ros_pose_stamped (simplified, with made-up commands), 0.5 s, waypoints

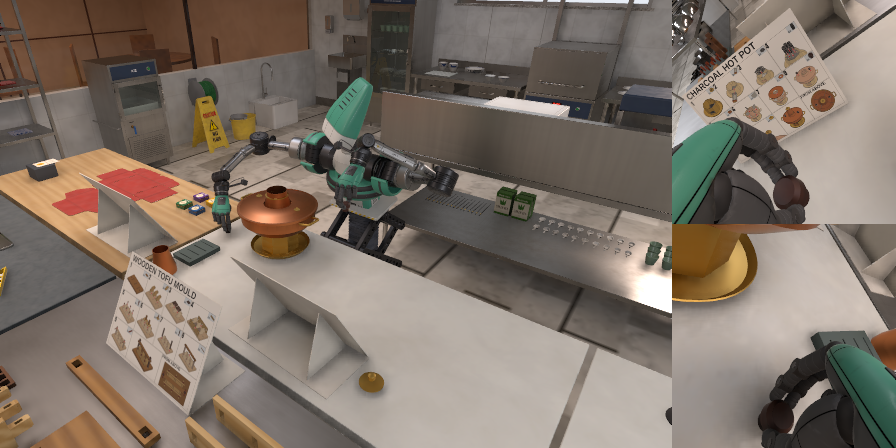R 547 -329 30, -1 0 -100, 69 72 -1, 24, tips 15 26 125, 24 64 126, 6 66 126, -10 40 64, -21 39 58. L 481 273 302, 1 0 -100, -100 -10 -1, 24, tips 14 -26 124, 23 -64 125, 6 -66 125, -10 -43 56, -22 -42 50. Base. Camera 1579 1115 981, -68 -55 -48, -62 78 0
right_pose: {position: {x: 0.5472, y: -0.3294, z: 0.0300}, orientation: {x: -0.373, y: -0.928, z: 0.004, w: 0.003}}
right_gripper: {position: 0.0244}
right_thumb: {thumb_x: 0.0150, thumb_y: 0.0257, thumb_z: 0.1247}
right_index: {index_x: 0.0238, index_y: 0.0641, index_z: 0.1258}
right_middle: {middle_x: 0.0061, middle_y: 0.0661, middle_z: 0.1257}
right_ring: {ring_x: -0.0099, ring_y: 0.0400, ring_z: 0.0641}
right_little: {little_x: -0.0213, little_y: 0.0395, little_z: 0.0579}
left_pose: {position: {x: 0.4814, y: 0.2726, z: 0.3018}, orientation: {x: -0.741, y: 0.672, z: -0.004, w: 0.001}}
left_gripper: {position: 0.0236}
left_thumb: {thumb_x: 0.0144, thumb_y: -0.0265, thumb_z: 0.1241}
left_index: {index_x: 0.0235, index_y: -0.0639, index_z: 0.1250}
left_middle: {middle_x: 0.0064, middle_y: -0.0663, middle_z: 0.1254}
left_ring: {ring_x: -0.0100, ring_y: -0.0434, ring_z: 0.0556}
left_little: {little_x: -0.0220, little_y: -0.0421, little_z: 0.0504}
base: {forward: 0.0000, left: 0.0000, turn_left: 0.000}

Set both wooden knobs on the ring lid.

right_pose: {position: {x: 0.5474, y: -0.3293, z: 0.0510}, orientation: {x: -0.373, y: -0.928, z: 0.004, w: 0.003}}
right_gripper: {position: 0.0094}
right_thumb: {thumb_x: 0.0170, thumb_y: 0.0421, thumb_z: 0.1203}
right_index: {index_x: 0.0228, index_y: 0.0561, index_z: 0.1238}
right_middle: {middle_x: 0.0061, middle_y: 0.0571, middle_z: 0.1227}
right_ring: {ring_x: -0.0098, ring_y: 0.0399, ring_z: 0.0586}
right_little: {little_x: -0.0206, little_y: 0.0401, little_z: 0.0543}
left_pose: {position: {x: 0.4817, y: 0.2581, z: 0.3020}, orientation: {x: -0.735, y: 0.678, z: -0.004, w: 0.001}}
left_gripper: {position: 0.0088}
left_thumb: {thumb_x: 0.0160, thumb_y: -0.0464, thumb_z: 0.1182}
left_index: {index_x: 0.0220, index_y: -0.0547, index_z: 0.1222}
left_middle: {middle_x: 0.0058, middle_y: -0.0560, middle_z: 0.1215}
left_ring: {ring_x: -0.0104, ring_y: -0.0428, ring_z: 0.0558}
left_little: {little_x: -0.0215, little_y: -0.0416, little_z: 0.0507}
base: {forward: -0.0001, left: 0.0000, turn_left: 0.000}
